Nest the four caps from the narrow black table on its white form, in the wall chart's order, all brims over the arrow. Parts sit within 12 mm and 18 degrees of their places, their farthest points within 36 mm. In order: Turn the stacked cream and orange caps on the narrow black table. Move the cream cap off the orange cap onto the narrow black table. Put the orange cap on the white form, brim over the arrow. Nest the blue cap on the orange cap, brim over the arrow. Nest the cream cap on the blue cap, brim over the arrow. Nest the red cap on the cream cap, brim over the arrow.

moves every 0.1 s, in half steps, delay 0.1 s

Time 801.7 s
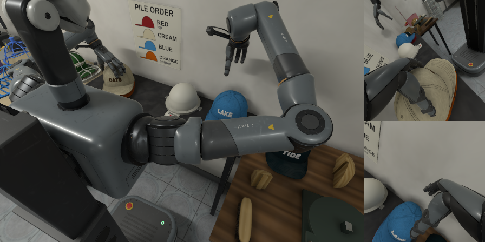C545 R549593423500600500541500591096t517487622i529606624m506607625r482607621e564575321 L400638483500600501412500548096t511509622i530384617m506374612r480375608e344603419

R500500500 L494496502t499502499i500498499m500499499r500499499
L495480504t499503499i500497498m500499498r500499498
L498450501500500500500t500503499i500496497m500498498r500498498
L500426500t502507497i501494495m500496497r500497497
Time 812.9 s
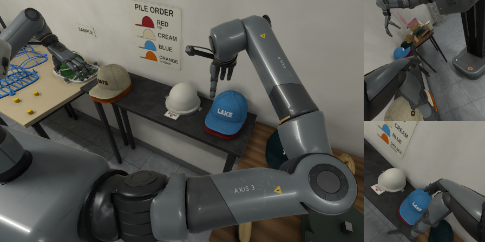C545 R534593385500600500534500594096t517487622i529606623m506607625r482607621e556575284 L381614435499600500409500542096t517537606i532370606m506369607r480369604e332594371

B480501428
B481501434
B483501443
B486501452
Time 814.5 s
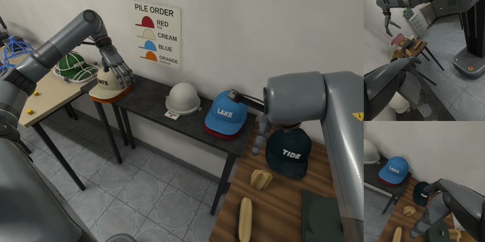C545 R556593330500600500564500577096t517487622i529606623m506607625r482607621e543575228 L428614428499600500428499570096t517533610i532372608m506371610r480371607e361593384

Lt496488507i499504504m500504504r501509505
Lt497490505i499509504m500509503r501509504
Lt499490504i499509504m500509503r501509504
Lt501489504i499509504m500509503r501509503
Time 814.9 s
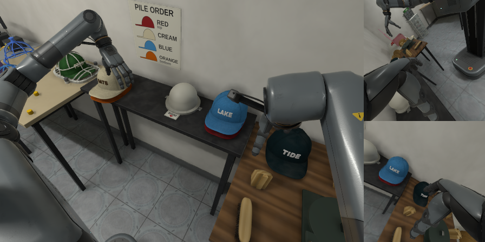C545 R556593330500600500564500577096t517487622i529606623m506607625r482607621e543575228 L428614428499600500428499570096t513518619i531379613m506378615r481382612e361593384

Lt501492502i499509503m500509502r501509503
Lt501496501i499509503m500509502r501509503
Lt501497501i499509503m500509502r501509502
Lt500498500i499509502m500509501r501509502
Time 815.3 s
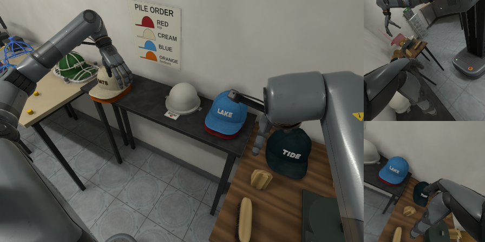C545 R556593330500600500564500577096t517487622i529606623m506607625r482607621e543575228 L428614428499600500428499570096t514507623i529392618m506391617r482393616e361593384

R500500497 L502502499t501496501i499511502m500511501r501511502
R501500489500502500500 L514510495501498494500t501494501i499511502m500511501r501511501
R505500474500506500500 L528522491503498490500t501490501i499511501m500511500r501511501
R511500449500510500500 L536526488503498488500t501489500i499511500m500511499r501511500
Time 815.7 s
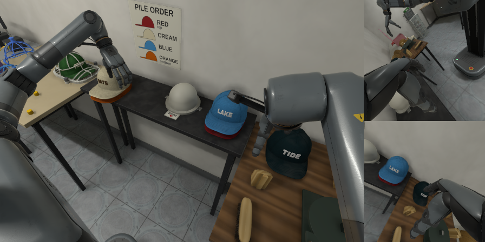C545 R556593329500600500564500576096t517487622i529606623m506607625r482607621e543575227 L430615428501600500428500569084t515504624i528404621m506403619r483406619e360594384

R514500423500514500500 L540528487503496485500t501489500i499511500m500511499r501511500
R518500408501518502500 L545528486505496484500t502491499i499511499m500510498r501511499
R519498400501520502500 L550532487507496482500i499511499m500509499r501511499
R517498407498520501500e386404434 L557538486507496480500i499511499m500509499r501511498
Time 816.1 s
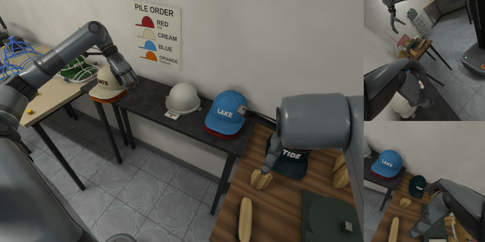C545 R560593314500600500572500569096t517487622i529606623m506607625r482607621e532565210 L439621426511599504426506568058t516491624i527417621m506416618r484419619e359599383

R516498419498518501500e406438456 L563540487506494478500t500499500i499511498m500508500r501510498
R515500441500512500500e435466471 L573542487506492475500i499510497m500508499r501510497
R510502464500508500500 L581544484508492471500i499510497m500508499r501510497
R505502481 L588546480510492467500i499508498m500508499r501510496
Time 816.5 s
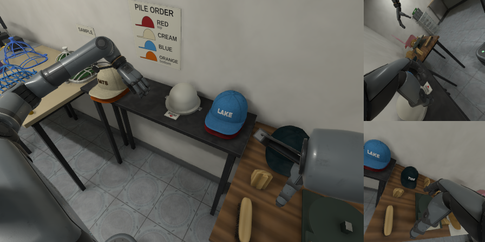C545 R563593296500600500580500560096t517487622i529606623m506607625r482607621e511549199 L454630423527596509425515565043t517488624i526431618m506427617r485432616e360607382

R501500494 L590542479510490464500i499507499m500507499r501509496
L595540475511486461500i499507499m500507499r501509495e510556480
L597538471511484459500i499507498m500507498r501508496
L596532467513482457500i499507498m500507498r501507497
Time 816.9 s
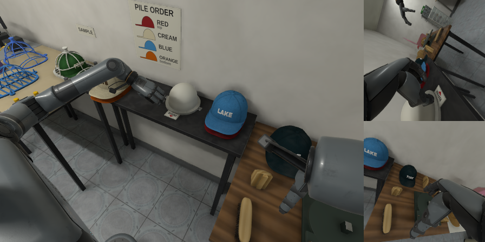C545 R563593294500600500581500558096t517487622i529606623m506607625r482607621e509548198 L475639419549585520426529560033t517488624i525440616m506436616r486444611e363619378

L592526462513480455500i499507498m500507498r501507497
L582514460512478453500i499507498m500507498r501507497
L576508457511474451500i499507498m500507498r501507497
L566500455508472451500i499507497m500507497r501506497
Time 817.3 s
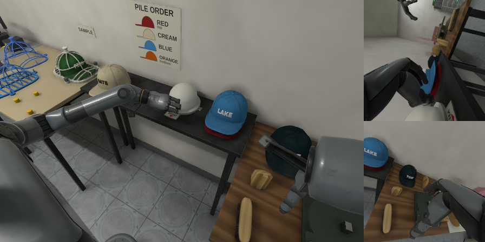C545 R564593294500600500581500558096t517487622i529606623m506607625r482607621e509548198 L496644413570562535430548553024t517488624i524449614m506444613r487453607e368634370

L552492453508470451500i499507497m500507497r501506497
L535486453505466454500i499507496m500507497r500506497
L522480456503464455500i499507496m500507497r500505497
L507478460500460457500i500506496m500507496
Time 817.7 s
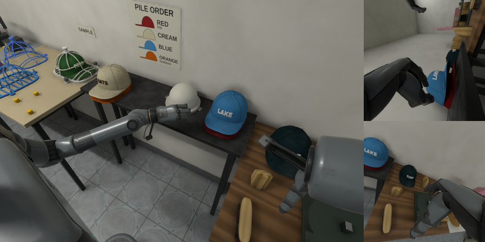C545 R564593294500600500581500558096t517487622i529606623m506607625r482607621e509548198 L508642404577533555441569542016t517488624i523458611m506453610r488460603e377653351

L495480464497460460500m500506496
L483482468494460462500i500502499
L473486471492460466500e526508399
L465490474490462470500m500501499e517500417
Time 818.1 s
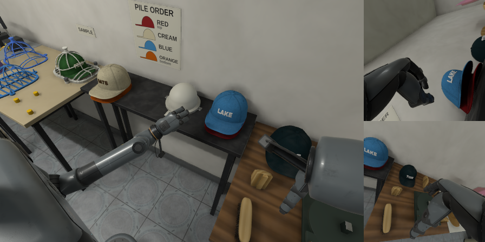C545 R564593294500600500581500558096t517487622i529606623m506607625r482607621e509548198 L507637396564512576455586524009t517488624i523463607m506460606r488463602e388662322

L462492476488464474500e507498440
L461496479487466477500e496498462
L461502482486468478500e493498478
L462504486487470483500e493498485
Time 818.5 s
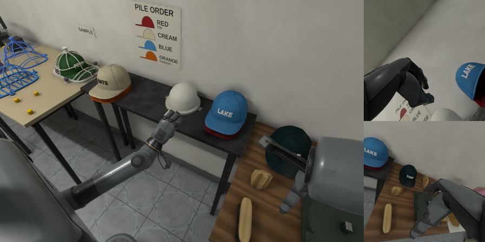C545 R564593294500600500581500558096t517487622i529606623m506607625r482607621e509548198 L498635391543508590469595506008t517488624i523464607m506461605r488463602e390662307

L466506488486474485500e496498488
L469506489486478488500e498500494
L473508491487480490500e499500498
L475508494490480490500e501500504
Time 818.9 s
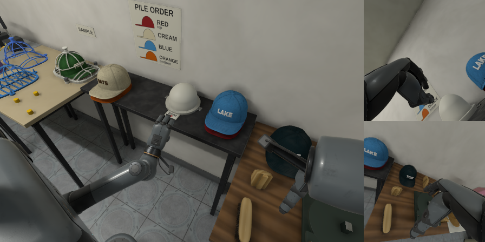C545 R564593294500600500581500558096t517487622i529606623m506607625r482607621e509548198 L489636388525514596482598491008t517488624i523464607m506461605r488463602e388662305

L478508497490482493500e500500510
L481508495490484493500e500502513
L482506496491486494500e500502513
L490504497495492496500e500502507
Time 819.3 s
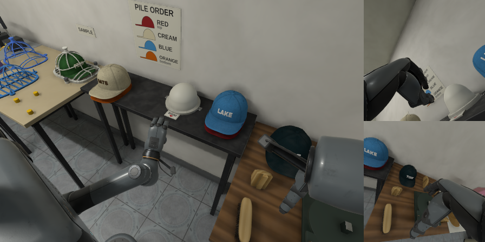C545 R564593294500600500581500558096t517487622i529606623m506607625r482607621e509548198 L483638387513520597490598481008t517488624i523464607m506461605r488463602e388662306

L497502500
hold
hold
L489500506500502500500e486500508
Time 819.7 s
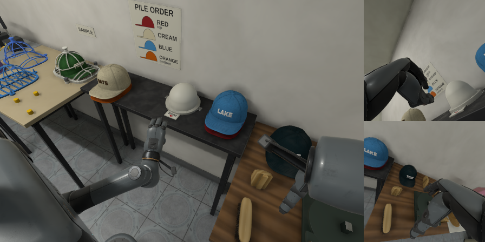C545 R564593294500600500581500558096t517487622i529606623m506607625r482607621e509548198 L482639387510522597492597478008t517488624i523464607m506461605r488463602e388662307

L475500514e471500515
L454502525500504500500e450500511
L434504535498508501500e432496504
L417504543498510501500e417490500
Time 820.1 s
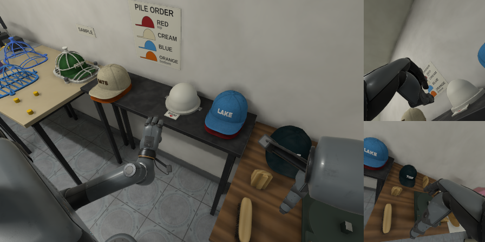C545 R564593294500600500581500558096t517487622i529606623m506607625r482607621e509548198 L477639390512523597492597478008t517488624i523464607m506461605r488463602e382662309

L410504547499510498500e414484500
L406504549499508498500e413478501
L408502548498508501500
L408502548498510501500
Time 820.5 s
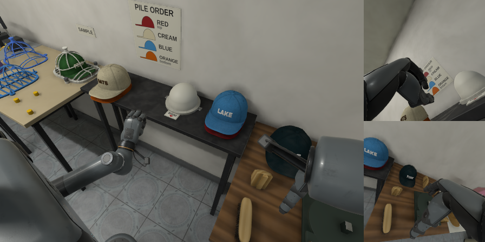C545 R563593294500600500581500558096t517487622i529606623m506607625r482607621e509548198 L458640399519524595490597478008t517488624i523464607m506461605r488463602e363659309

L408504548500510500500
L406504549500508500500
L406504549498508501500
L408504548498508501500e433452508
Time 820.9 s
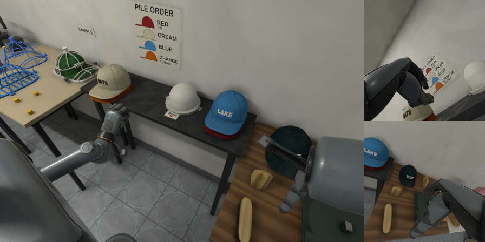C545 R564593294500600500581500558096t517487622i529606623m506607625r482607621e509548198 L437641410526525593488597478008t517488624i523464607m506461605r488463602e346651309

L406504549500508500500
L408504551500510500500
L406504549498508501500
L408504548497508500500
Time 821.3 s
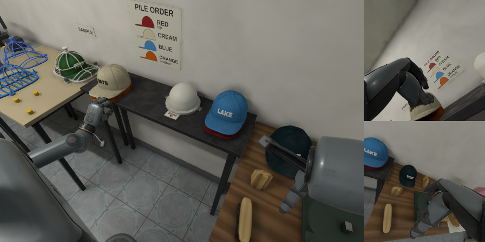C545 R564593294500600500581500558096t517487622i529606623m506607625r482607621e509548198 L417641420534526591486597478008t517488624i523464607m506461605r488463602e332639311

L408504548499508498500e459444522
L408504548500508500500e460440530
L408504548500508500500e466440531
L416504544500508500500
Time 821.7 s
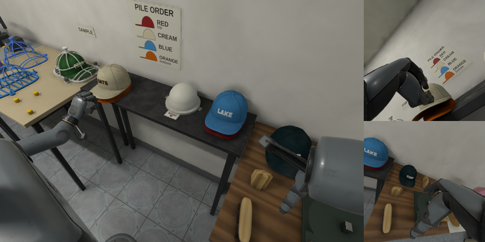C545 R564593294500600500581500558096t517487622i529606623m506607625r482607621e509548198 L397642431540527588484596478008t517488624i523464607m506461605r488463602e322626315

L426504539500508500500
L449504526
L469502516497502500500
L486500508
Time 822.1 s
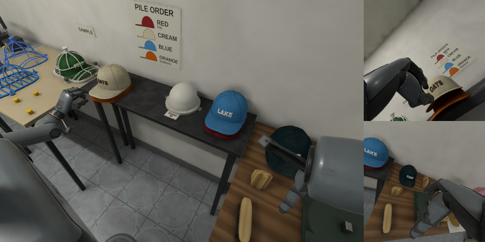C545 R563593294500600500581500558096t517487622i529606623m506607625r482607621e509548198 L381643439545527585482596479008t517488624i523464607m506461605r488463602e318617321

hold
hold
L511508504502496499500
L521516511503494500500
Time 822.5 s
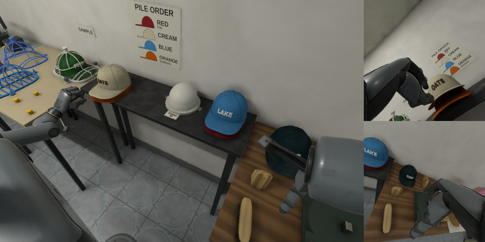C545 R564593294500600500581500558096t517487622i529606623m506607625r482607621e509548198 L379643440545528585482596478008t517488624i523464607m506461605r488463602e318616322

L535520526501494502500e521536524
L544520542500494500500e528540537
L538514546
L526506543500498500500
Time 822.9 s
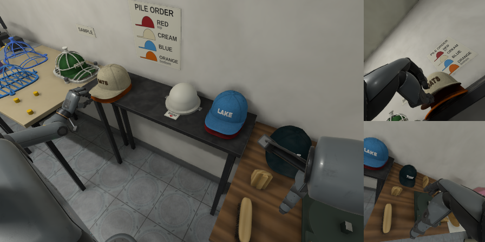C545 R563593294500600500581500558096t517487622i529606623m506607625r482607621e509548198 L386647446541527587483596478008t517488624i523464607m506461605r488463602e322624327

L517502535503500498500
L511500524509500496500
L506500511517500492500
L501502502520500490500
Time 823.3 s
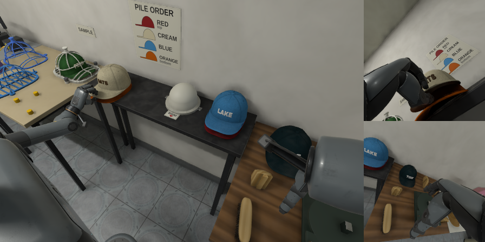C545 R564593294500600500581500558096t517487622i529606623m506607625r482607621e509548198 L390647454541523588485597482008t517488624i523464607m506461605r488463602e327629334

L499502498518502491500
L499500498512502493500t499503501
Lt500502501
Lt500501501
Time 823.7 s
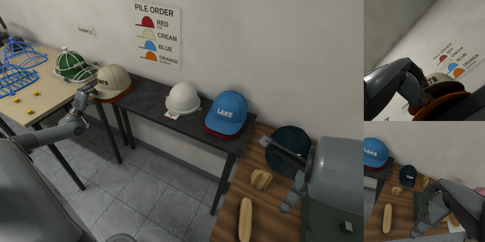C545 R564593294500600500581500558096t517487622i529606623m506607625r482607621e509548198 L390647454543509590492599494008t517488624i523464607m506461605r488463602e331632337

Lt500503500
Lt500505500
Lt499494500
Lt496481499
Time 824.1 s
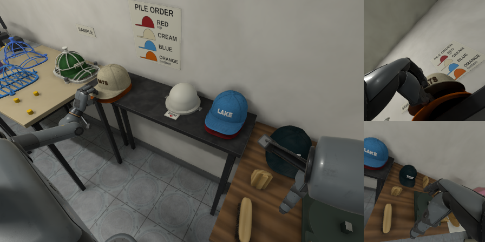C545 R564593294500600500581500558096t517487622i529606623m506607625r482607621e509548198 L390647454543508590492600495011t516490625i523464607m506461605r488463602e331632338

Lt493480499
Lt497487499
Lt500492499
Lt503494499i500503497
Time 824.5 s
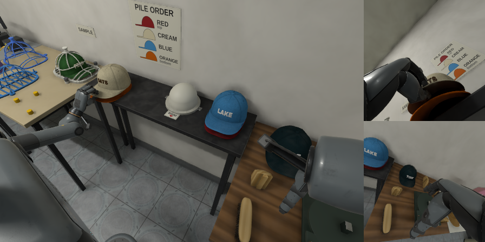C545 R564593294500600500581500558096t517487622i529606623m506607625r482607621e509548198 L390647454543508590492600495000t511477625i523462608m506461605r488463602e331632338

Lt505494500i500504496m500501500
Lt506494500i500505495
Lt506494500i500506494
L502500499i500507494
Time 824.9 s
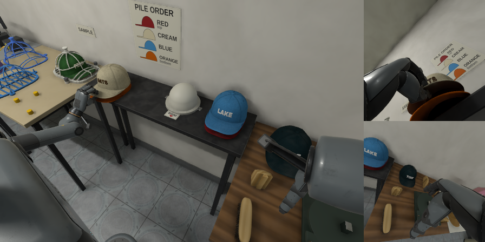C545 R564593294500600500581500558096t517487622i529606623m506607625r482607621e509548198 L390647454543508590492600495000t515478625i523462607m506462605r488463602e331632338

hold
hold
hold
Lt500475494i500500501
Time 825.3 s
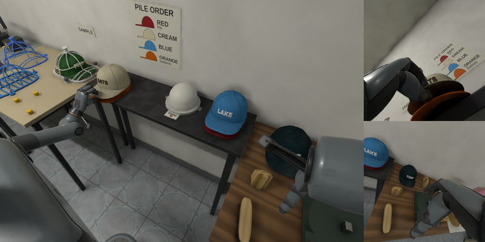C545 R564593294500600500581500558096t517487622i529606623m506607625r482607621e509548198 L390647454543508590492600495000t517478625i523463607m506462605r488463602e331632337

Lt497474493
Lt496474493i500501501
Lt496476493i500504498
Lt497477493i499507495m500504497r500501500
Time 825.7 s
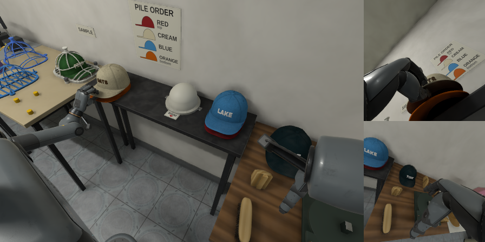C545 R564593294500600500581500558096t517487622i529606623m506607625r482607621e509548198 L391647454543509590492600494000t513474624i523460610m506459607r488463602e331632337

Li499508493m500506496r500503499
hold
hold
hold
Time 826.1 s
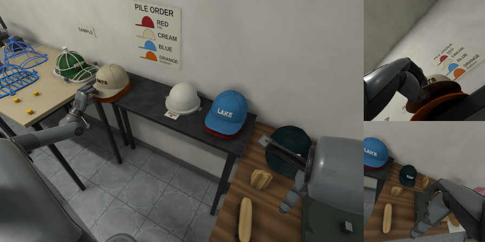C545 R564593294500600500581500558096t517487622i529606623m506607625r482607621e509548198 L390647454543509590492600494000t512474624i523461609m506460606r488463602e331632337

L500486500
L500470500501500502500
L500446500500498503500e481478492
L500424500498498501500
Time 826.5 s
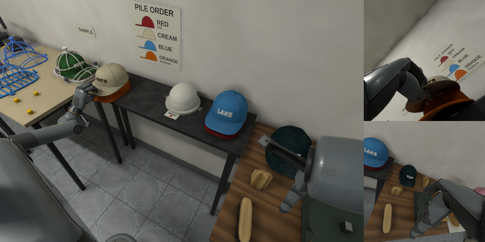C545 R564593294500600500581500558096t517487622i529606623m506607625r482607621e509548198 L390643454543509590491599494000t511474624i523462609m506460606r488463602e330631337

L506406495
L519410488
L548444471500502500500e497504482
L576488457500504500500e510522487
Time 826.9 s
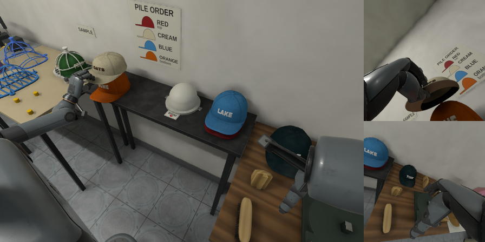C545 R563593294500600500581500558096t517487622i529606623m506607625r482607621e509548198 L394624452542510590491599494000t511474624i523462609m506461606r488463602e326627333

L588514450500504500500e520534490
L591522451500504500500e527538492
L589524449500504500500e528538494
L588524450500504500500e530536497
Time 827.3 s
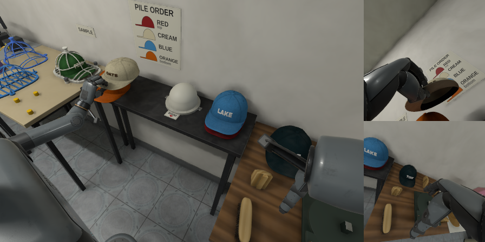C545 R564593294500600500581500558096t517487622i529606623m506607625r482607621e509548198 L413628441545511589490599493000t511474624i523462609m506461606r488463602e330634330

L585532453500504500500e532534498
L579544455498504501500e533532500
L552566470e525522506
L526584485500502500500
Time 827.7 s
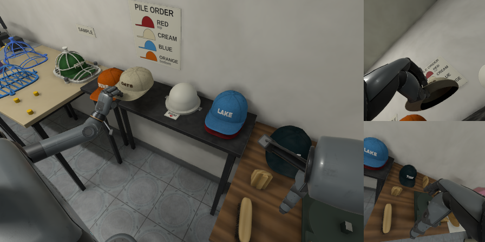C545 R564593294500600500581500558096t517487622i529606623m506607625r482607621e509548198 L431636431546512588489599492000t511474624i523462609m506461606r488463602e337642330

L509582496
L502566499
L500544500500502500500
L499528498
